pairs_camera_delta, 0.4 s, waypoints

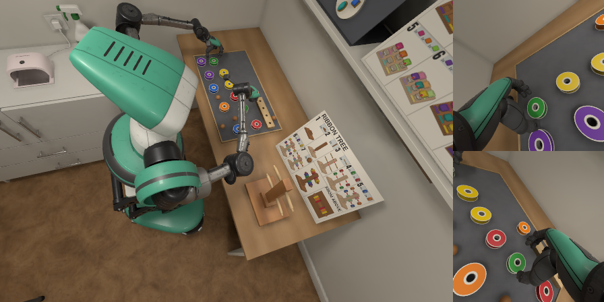R 100 -264 1142, -12 40 91, 67 -64 38, 61, tips 15 9 124, 24 85 125, 6 85 125, -10 40 66, -21 39 59. L -76 -562 1282, -13 44 89, -87 37 -31, 60, tips 15 -9 124, 24 -84 126, 7 -85 126, -10 -40 66, -22 -39 60. Base. Camera 1783, 13 -42 -90

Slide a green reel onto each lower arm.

R: position x=-4 y=+14 z=+25 rotation rx=-0.7 ry=-0.6 rz=+0.3 grip=+1 thumb thumb_x=+0 thumb_y=+0 thumb_z=+0 index index_x=+0 index_y=+0 index_z=+0 middle middle_x=+0 middle_y=+0 middle_z=+0 ring ring_x=+0 ring_y=+0 ring_z=+0 little little_x=+0 little_y=+0 little_z=+0 | L: position x=+0 y=+4 z=+17 rotation rx=+1.1 ry=+0.6 rz=+0.2 grip=+1 thumb thumb_x=+0 thumb_y=+0 thumb_z=+0 index index_x=+0 index_y=+0 index_z=+0 middle middle_x=+0 middle_y=+0 middle_z=+0 ring ring_x=+0 ring_y=+0 ring_z=+0 little little_x=+0 little_y=+0 little_z=+0 | base forward=+0 left=+0 turn_left=+0.0
